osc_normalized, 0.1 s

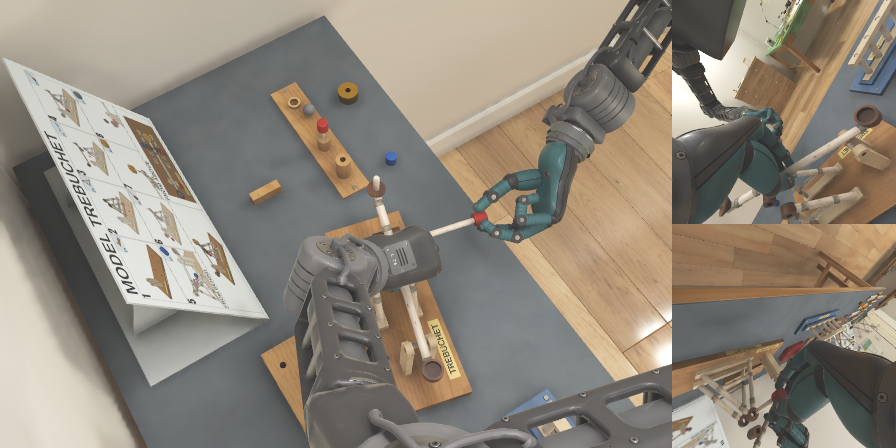R 320 -3 141, 76 65 0, -56 66 -50, 10, tips 15 33 124, 24 60 125, 6 57 125, -10 43 56. L 399 122 170, 22 -33 -92, 77 63 -4, 6, tips 15 -35 124, 23 -56 126, 6 -56 125, -10 -43 56. Base. Camera 288 535 1108, 20 -42 -89, -93 -36 -4

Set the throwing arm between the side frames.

[0.007, 0.006, 0.000, 0.003, -0.006, 0.022, 1.00, 0.000, 0.000, 0.000, 0.000, 0.000, 0.000, 0.000, 0.000, 0.000, 0.000, 0.000, 0.000, -0.001, 0.003, -0.032, 0.009, 0.004, -0.001, 1.00, 0.000, 0.000, 0.000, 0.000, 0.000, 0.000, 0.000, 0.000, 0.000, 0.000, 0.000, 0.000, 0.000, 0.000, 0.000]
